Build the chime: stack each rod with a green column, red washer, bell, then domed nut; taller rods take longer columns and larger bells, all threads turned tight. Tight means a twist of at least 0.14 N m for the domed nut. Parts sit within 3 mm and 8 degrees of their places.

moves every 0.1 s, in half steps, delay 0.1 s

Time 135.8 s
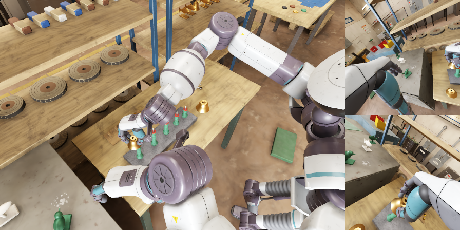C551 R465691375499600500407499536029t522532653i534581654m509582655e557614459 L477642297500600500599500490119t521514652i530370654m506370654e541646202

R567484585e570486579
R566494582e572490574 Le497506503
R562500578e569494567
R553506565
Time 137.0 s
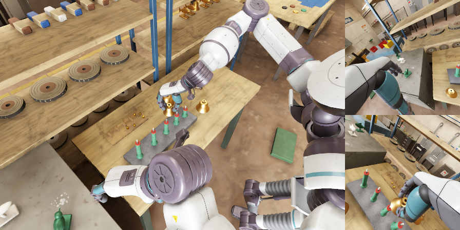C551 R504692422500600500407500536029t522532653i534581654m509582655e603617499 L477642297500600500599500490119t521514652i530370654m506370654e541646202

R566532580e601536543
R564538580e604540540
R559548575e597540532
R548558560e573538521
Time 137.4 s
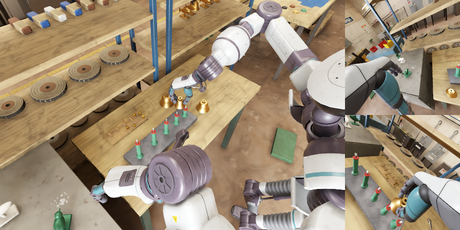C551 R518699439500600500407500537029t522532653i534581654m509582655e625624509 L477642297500600500599500490119t521514652i530370654m506370654e541646202

R534566540e550540515
R518568520e519530506
R505566507
R498544500
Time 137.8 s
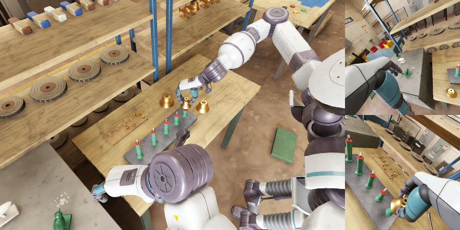C551 R526713449501600500407501537029t522532653i534581654m509582655e636632513 L478642297500600500599500490119t521514652i530370654m506370654e541646202

R500524498
R502512498
hold
R500500500
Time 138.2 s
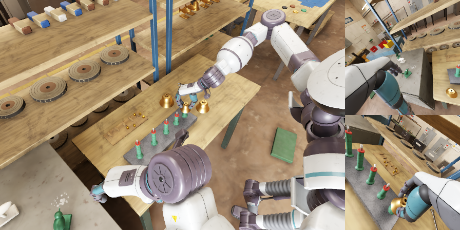C551 R526720449501600500407501537029t522532653i534581654m509582655e635635513 L477642297500600500599500490119t521514652i530370654m506370654e541646202

hold
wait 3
R500500500
R500502498
R500506498m499490496
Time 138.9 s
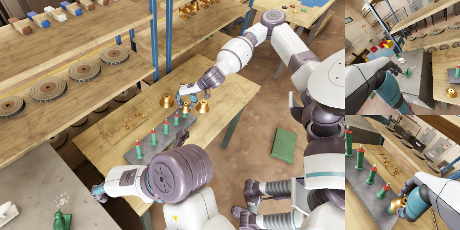C551 R526720449501600500407501537029t522532653i534581654m509582655e635635513 L477642297500600500599500490119t521514652i530370654m506370654e541646202

R500510498
R500512500
R500510500
R500510500
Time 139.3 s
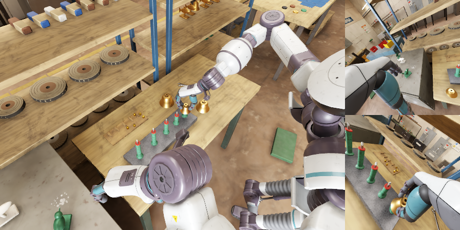C551 R526723448501600500407501537029t522532653i534581654m508582654e634636513 L477642297500600500599500490119t521514652i530370654m506370654e541646202

R500510500
R500510500
R500510500
R500510500
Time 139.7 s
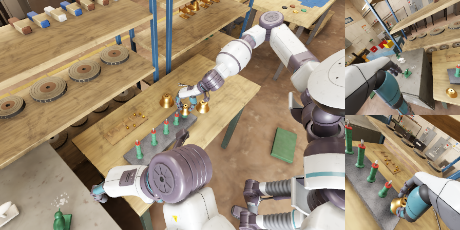C551 R526725448501600500407501537029t522532653i534581654m508582654e633637513 L477642297500600500599500490119t521514652i530370654m506370654e541646202

R500510500
R500510500
R500510500
R500506500
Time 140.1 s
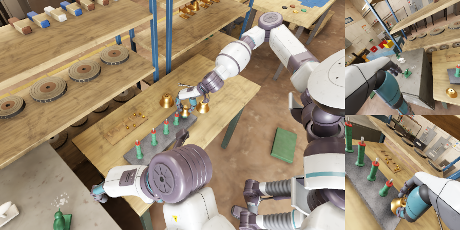C551 R526727448501600500407501537029t522532653i534581654m508582654e633638513 L477642297500600500599500490119t521514652i530370654m506370654e541646202

R500504500
hold
hold
R500500500
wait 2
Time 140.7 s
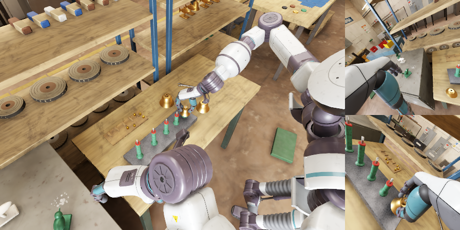C551 R526728448501600500407501537029t522532653i534580654m508582654e633639513 L477642297500600500599500490119t521514652i530370654m506370654e541646202

hold
R500498500
hold
hold
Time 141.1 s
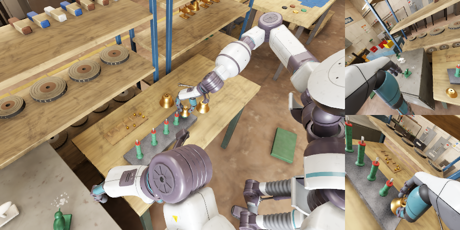C551 R526728448501600500407501537029t522532653i534580654m508582654e633639513 L477642297500600500599500490119t521514652i530370654m506370654e541646202

hold
R500502500t500514497i499494498m501492497
R500504500t500506499i499497499m500497499
R500504500t500499500i500501500m499500500
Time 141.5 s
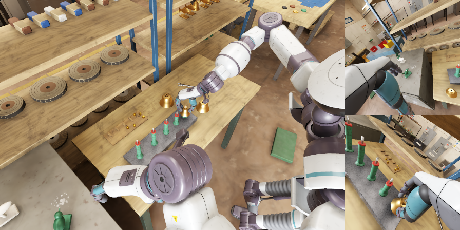C551 R526728448501600500407501537029t522531653i534580654m508582654e633639513 L477642297500600500599500490119t521514652i530370654m506370654e541646202

R500502500m499501500
R500494500i500501500m500501500
R500478502t500499500i500501500m501501500
R497454505t500498500i500502500m500502500
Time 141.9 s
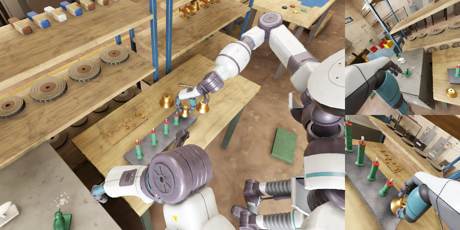C551 R526727448501600500407501537032t521530653i534582654m508583654e633639513 L477642297500600500599500490119t521514652i530370654m506370654e541646202

R493434513t500494500i500507500m500507500
R482434525t500492500i500511500m500510500
R469448538t500490500i500513500m501512500e510478500
R455476553t500489500i500512500m501512500e500486500
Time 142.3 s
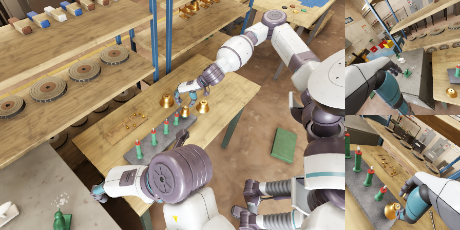C551 R524716451501600500407501537044t521525653i534588654m508589654e636635513 L478642297500600500599500490119t521514652i530370654m506370654e541646202

R450498560t500489500i500511500m501511500e494494501
R458518552t500488500i500511500m500511500e490504500
R466518542t500490500i500510500m500509500e490504500
R472520535t500495500m500506500e494504501
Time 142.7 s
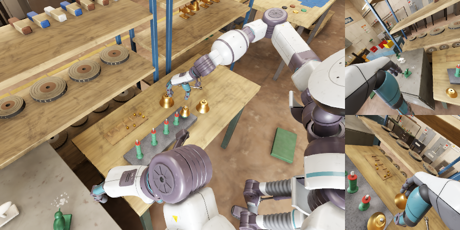C551 R515714463501600500407501537072t521512653i534604654m509604654e635633513 L477642297500600500599500490119t521514652i530370654m506370654e541646202

R474520535t500498500
R465532545
R455540555
R455540555500498502500
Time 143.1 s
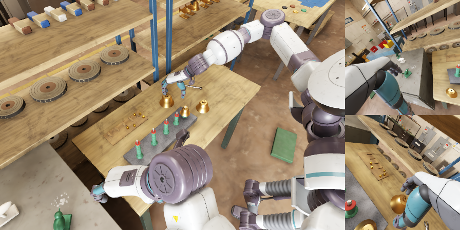C551 R509719471501600500407501537083t521506653i534610654m509609654e632635512 L478642297500600500599500490119t521514652i530370654m506370654e541646202

R460534548
R474522533e482500496
R485512519e490498498
R492502508
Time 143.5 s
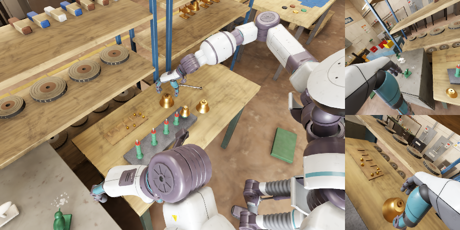C551 R501726481501600500407501536083t521506653i534610654m509610654e628637512 L477642297500600500599500490119t521514652i530370654m506370654e541646202

hold
hold
hold
hold
hold
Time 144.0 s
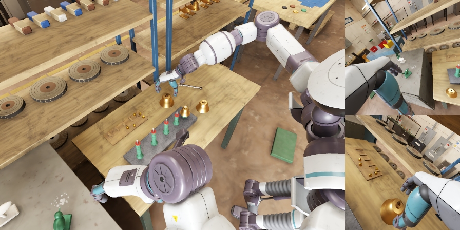C551 R500727482500600500407500536083t521506653i534610654m509610654e627637511 L477642297500600500599500490119t521514652i530370654m506370654e541646202

hold
R500510500t500504500i500495500m500496500
R500524500t500506500i500494500m500495500
R500542500i500494500m500495500
R498550500t500505500i500494500m500495500
R500544500t500504500i500494500m500495500
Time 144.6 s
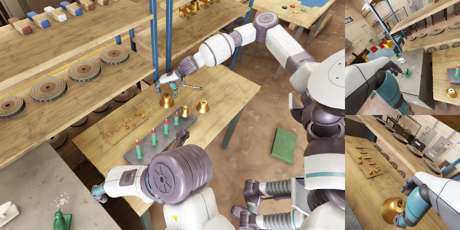C551 R500731482500600500407500536074t521511653i534604654m509605654e626639511 L478642297500600500599500490119t521514652i530370654m506370654e541646202

R500528500t500504500i500494500m500495500
R500514498t500504500i500495500m500495500
R500504498t500504500i500495500m500495500
Rt500504500i500495500m500495500
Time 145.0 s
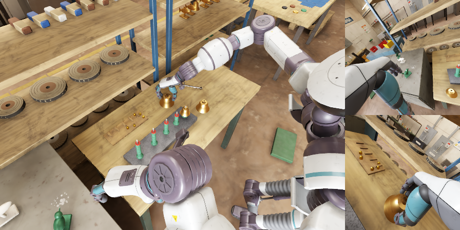C551 R500738482500600500407500536063t521515653i534597654m509599654e625642511 L477642297500600500599500490119t521514652i530370654m506370654e541646202

Rt500504500i500495500m500495500
Rt500499500i500501500m500499500
Rt500506500i499498500m500498500
Rt501513499i499495500m500495499
Rt501519498i499491499m500492498
hold
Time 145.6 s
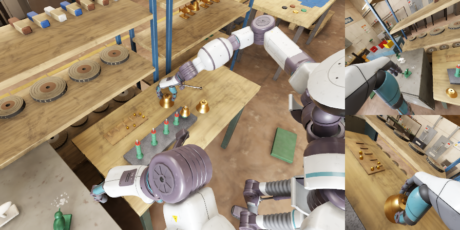C551 R500738482500600500407500536055t521519653i534594655m509595655e625642511 L477642297500600500599500490119t521514652i530370654m506370654e541646202

Rt501519497i499490498m500490497
R500498500m500490498
R500490500
R498476498
R494450488e498472498
R491432475t500518497i499491499m499489497
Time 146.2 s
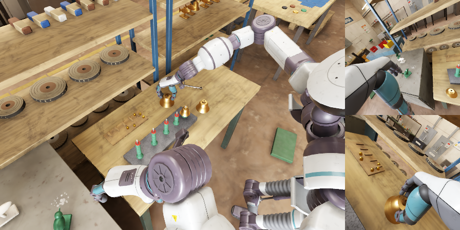C551 R500735482500600500407500536047t522523653i533589654m509593654e625641511 L477642297500600500599500490119t521514652i530370654m506370654e541646202

R486426454i500495500m500492499
R480432434t500506500i500495500m500495500
R472436422t499491503i501504501m500503502
R481464447t499493503i501502502m500501502
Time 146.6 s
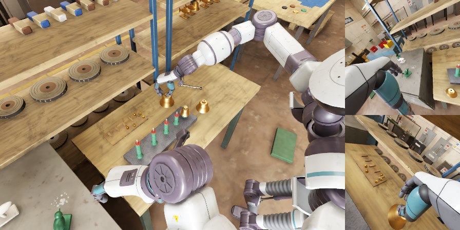C551 R496720471500600500407500536021t522540651i533581653m509582653e622635510 L478642297500600500599500490119t521514652i530370654m506370654e541646202

R493488478t499498502i501499501m500498501
Rt500504500
R502500502500500500500t500506500i500494500m500495500
Rt500505500i500495500m500496500
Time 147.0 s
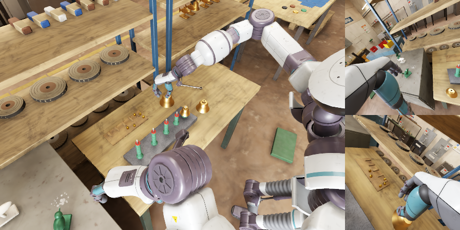C551 R494717466500600500407500536025t521536653i534581654m509581654e618633509 L477642297500600500599500490119t521514652i530370654m506370654e541646202

Ri500495500m500496500
Rt500504500i500495500m500495500
Rt500504500i500495500m500496500
Rt500504500i500495500m500496500
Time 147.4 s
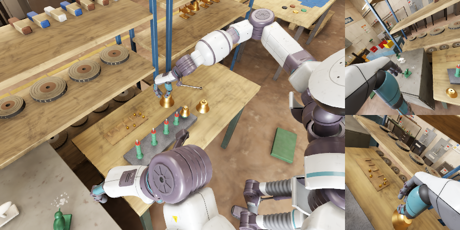C551 R494717466500600500407500536014t521541653i534575655m509575654e618633509 L477642297500600500599500490119t521514652i530370654m506370654e541646202

Rt500504500i500495500m500495500
Rt500504500i500495500
Rt500498500i500504500m500502500
R500494500t500493500i500509500m500508500
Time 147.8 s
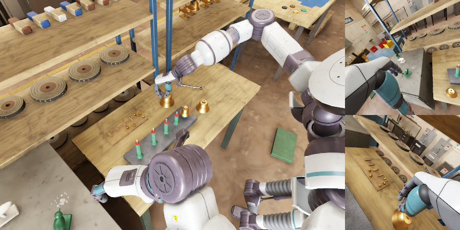C551 R494717466500600500407500536004t522545653i534569655m509570654e618633509 L477642297500600500599500490119t521514652i530370654m506370654e541646202

R500490500t500489500i500512500m500511500
R500482500t500488500i500512500m500511500
R500478500t500489500i500511500m500511500
R500480500t500489500i500511500m500511500
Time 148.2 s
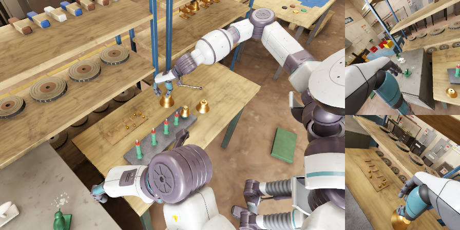C551 R494714466500600500407500536029t521533653i534583655m509582654e618632509 L477642297500600500599500490119t521514652i530370654m506370654e541646202

R500488500t500489500i500511500m500511500
R500494500t500488500i500511500m500511500
Rt500488500i500511500m500511500
Rt500488500i500511500m500511500
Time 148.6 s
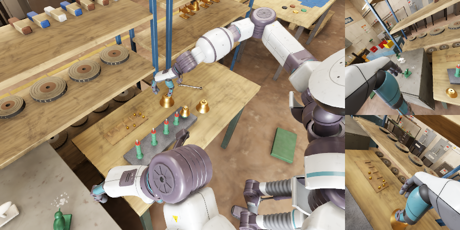C551 R494712466500600500407500536056t521520653i534597655m509597654e619631509 L477642297500600500599500490119t521514652i530370654m506370654e541646202

Rt500488500i500511500m500511500
Ri500508500m500508500
hold
hold
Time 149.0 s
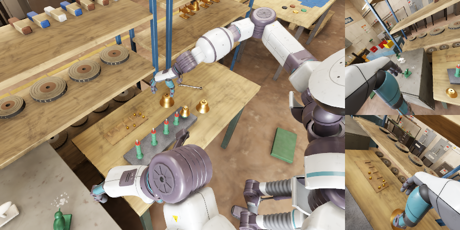C551 R494712466500600500407500536081t521507653i534609655m509609654e619631509 L477642297500600500599500490119t521514652i530370654m506370654e541646202

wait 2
R502506509
R506514520
R511528533
R513536542
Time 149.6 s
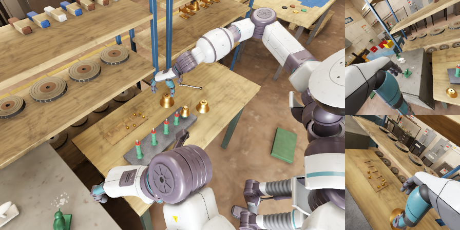C551 R495713468500600500407500536083t521506653i534610655m509610654e620632509 L477642297500600500599500490119t521514652i530370654m506370654e541646202

R512536540
R511532535
R512532536e521510507
R514536540e519508506 Le500500502
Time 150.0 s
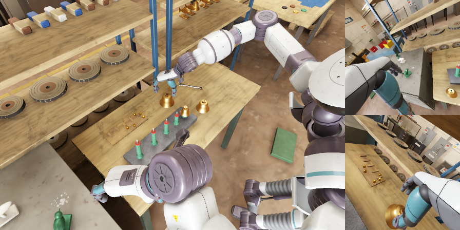C551 R497720476500600500407500536083t521506653i534610655m509610654e624636511 L477642297500600500599500490119t521514652i530370654m506370654e541646202

R511528533
R505514522
R506514510
R501504504
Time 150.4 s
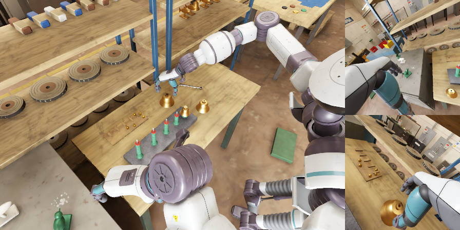C551 R500726483500600500407500536083t521506653i534610655m509610654e628637511 L478642297500600500599500490119t521514652i530370654m506370654e541646202

hold
hold
hold
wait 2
R498510498t500504500i500497500m500497500
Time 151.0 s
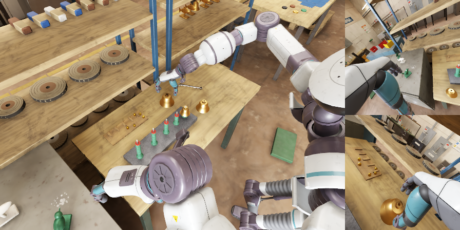C551 R500727483500600500407500536083t521506653i534610655m509610654e628638512 L477642297500600500599500490119t521514652i530370654m506370654e541646202

R498524498t500505500i500496500m500495500
R500542498t500505500i500496500m500495500
R500550498t500504500i500496500m500495500
R500544498498500500500t500504500i500496500m500495500
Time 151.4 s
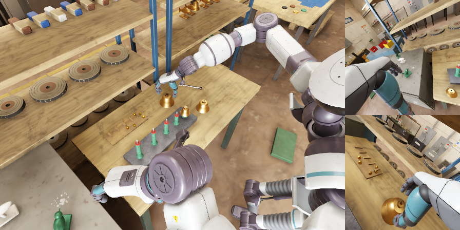C551 R500731483500600500407500536075t521510653i534606655m509605654e627639511 L477642297500600500599500490119t521514652i530370654m506370654e541646202

R500530500t500504500i500495500m500495500
Rt500504500i500495500m500495500
Rt500504500i500495500m500495500
R500500500t500504500i500495500m500495500
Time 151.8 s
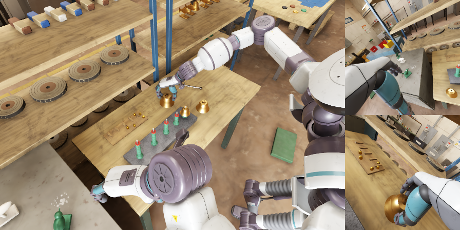C551 R500738483501600500407501536065t521515653i534601655m509599654e625642511 L477642297500600500599500490119t521514652i530370654m506370654e541646202

Rt500504500i500495500m500495500
Rt500504500i500495500m500495500
Rt500499500i500494500m500501500
Ri500494500m500501500
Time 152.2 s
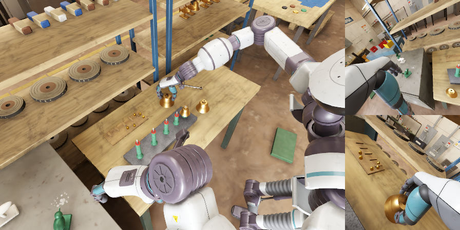C551 R500738483501600500407501536056t521518653i534594655m509595655e625642511 L477642297500600500599500490119t521514652i530370654m506370654e541646202

Rt500504499i500498499m500498499
Rt501513499i499496499m500493499
Rt501519497i499493498m500491498
Rt501519498i499492499
Rt501519498i499491499m500491498
R500498500m500490498
R500490500
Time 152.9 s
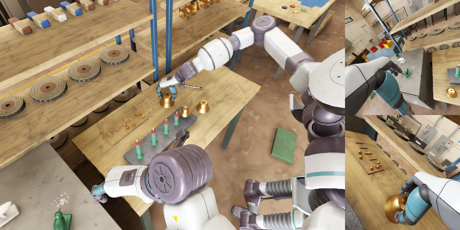C551 R500738483501600500407501536053t522519653i534593655m509594654e625642511 L478642297500600500599500490119t521514652i530370654m506370654e541646202

R498476498t501518497
R494450488e502478500
R491430475e497466497 Le500500498
R484418451e485468495
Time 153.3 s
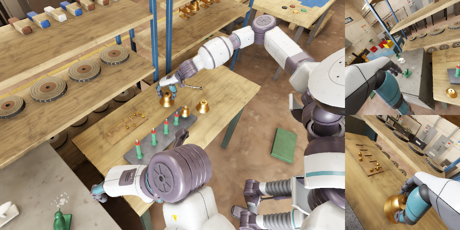C551 R499734482501600499407501536053t522520653i534592655m509594655e626641511 L477642297500600500599500490119t521514652i530370654m506370654e541646202

R477416431e468464489
R474434414e449468482
R469440409e441468479
R470448405e438470476
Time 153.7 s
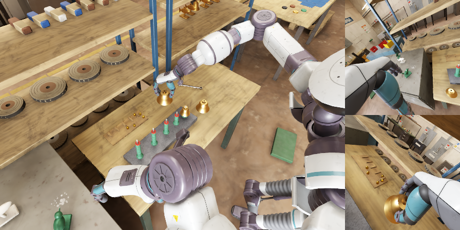C551 R495718469500600499407500536053t522520653i534592655m509594655e620634509 L478642297500600500599500490119t521514652i530370654m506370654e541645202

R470450405e431474470
R468450405e431470470
R471452403e430470464
R469450403e431466460
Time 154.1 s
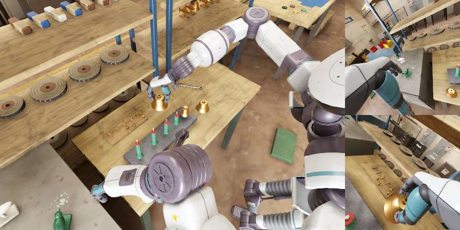C551 R488708449501600499407501536053t522520653i534592655m509594655e606628504 L477642297500600500599500490119t521514652i530370654m506370654e541646202

R471454403
R470454405502500500500
R468450405
R469452403e431468443
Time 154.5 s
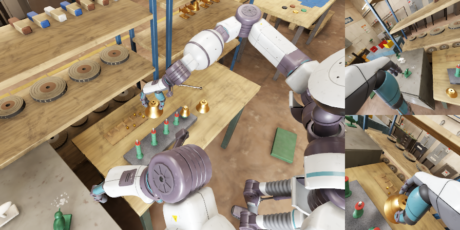C551 R481699429501600500407501536053t522520653i534592655m509594655e591622495 L477642297500600500599500490119t521514652i530370654m506370654e541646202

R471454403e434466440
R471452403e438466439
R468452405e439470435
R469460403e438476431
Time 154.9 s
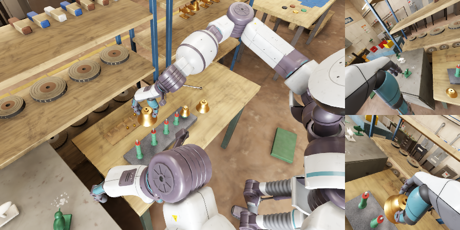C551 R474689408501600500407500536053t522520653i534592655m509594655e577615482 L477642297500600500599500490119t521514652i530370654m506370654e541645202

R471474403e440486431
R474496414e447494437
R479522430e453510446
R484552453500502502500e465524465
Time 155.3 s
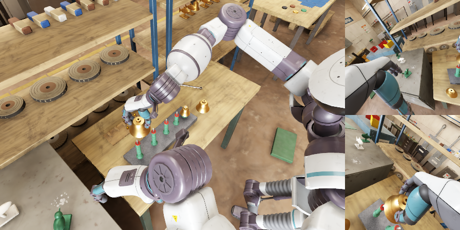C551 R468684388501600500407501536053t522520653i534592655m509594655e564612468 L477642297500600500599500490119t521514652i530370654m506370654e541646202

R490572473e470538477
R496576491e481542492
R498564498e488532497
R502548500e494522499
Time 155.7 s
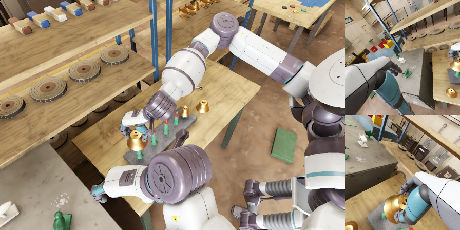C551 R465698381500600500407500537053t522520653i534592655m509594655e558619462 L477642297500600500599500490119t521514652i530370654m506370654e542645202

R500522500
R502508500
hold
R500498500
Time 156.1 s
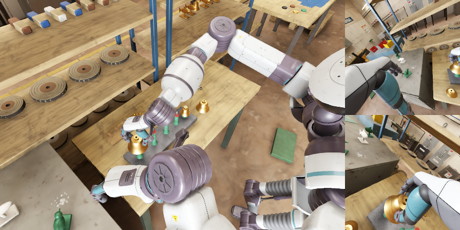C551 R465705382500600500407500537053t522520653i534592655m509594655e557622462 L477642297500600500599500490119t521514652i530370654m506370654e542645202

hold
hold
hold
hold
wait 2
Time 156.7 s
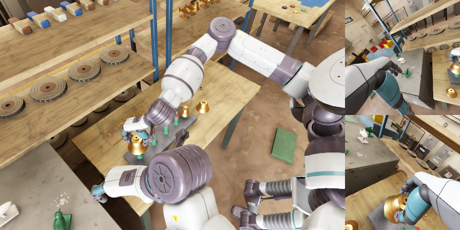C551 R465705382500600500407500537053t522520653i534592655m509594655e557622462 L477642297500600500599500490119t521514652i530370654m506370654e542645202

R502496498
hold
R502500498
R502506498
R500510498
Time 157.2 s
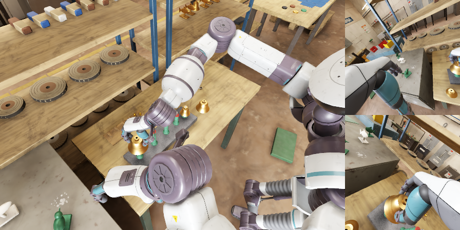C551 R465706381500600500407500537053t522520653i534592655m509594655e557622462 L477642297500600500599500490119t521514652i530370654m506370654e542645202

R500508500
R500510500
R500508500
R500508500
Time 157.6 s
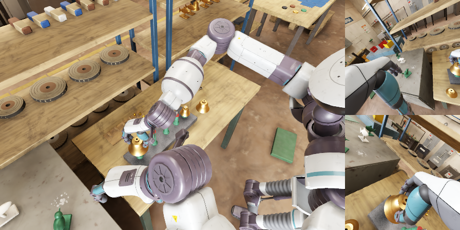C551 R465709381500600500407500537053t522520653i534592655m509594655e556624462 L477642297500600500599500490119t521514652i530370654m506370654e542645202

R502508500
R502510500
R502508500
R500508500
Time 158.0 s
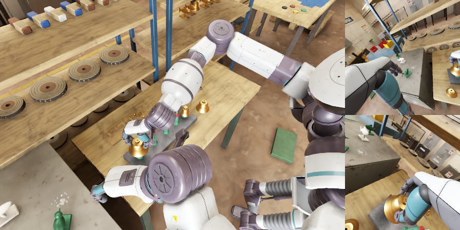C551 R465711381500600500407500537053t522520653i534592655m509594655e556625462 L477642297500600500599500490119t521514652i530370654m506370654e542645202

R500508498
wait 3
R502500500t500512498i499494499m500493498
Rt500503500i500499500m500498500
Rt500499500i500501500m500501500
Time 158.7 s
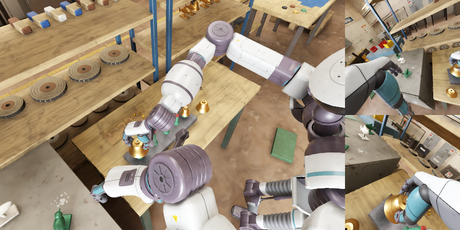C551 R465713381500600500407500537055t522519653i534593655m509595655e556627462 L477642297500600500599500490119t521514652i530370654m506370654e542645202

R500498500
R500492500t500499500i500501500m500501500
R500478498t500499500i500501500m500501500
R503456497t500496500i500504500m500504500
R504440491t500494500i500508500m500507500
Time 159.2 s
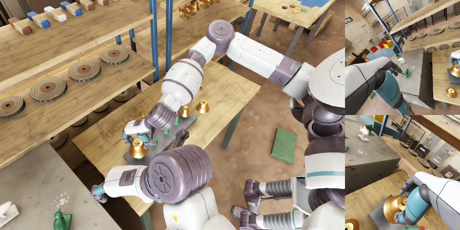C551 R465710381500600500407500537058t522517653i534595655m509596655e556625462 L477642297500600500599500490119t521514652i530370654m506370654e542645202

R509440477t500494500i499509500m500507500
R514452464t500497500
R522480450
R523502442
